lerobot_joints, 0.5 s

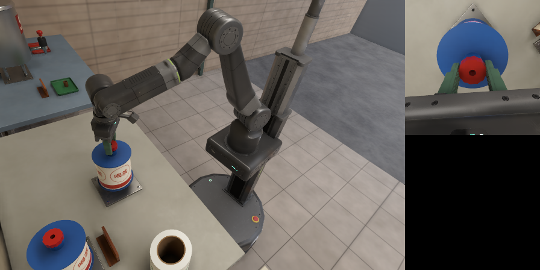R joints 15 41 68 0 70 31, 594 -214 222, 0 0 -100, 72 69 0, 40. Torso joints 478. Base. Camera 858 360 855, -59 -44 -67, -69 71 14
{"j1.pos": 15.3, "j2.pos": 41.3, "j3.pos": 68.3, "j4.pos": -0.1, "j5.pos": 70.2, "j6.pos": 30.9, "grip.pos": 36, "t1.pos": 478.1, "forward.pos": 0.0, "left.pos": 0.0, "turn_left.pos": 0.0}

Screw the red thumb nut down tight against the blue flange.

{"j1.pos": 15.3, "j2.pos": 41.2, "j3.pos": 68.4, "j4.pos": -0.1, "j5.pos": 70.4, "j6.pos": 91.2, "grip.pos": 25, "t1.pos": 478.1, "forward.pos": 0.0, "left.pos": 0.0, "turn_left.pos": 0.0}
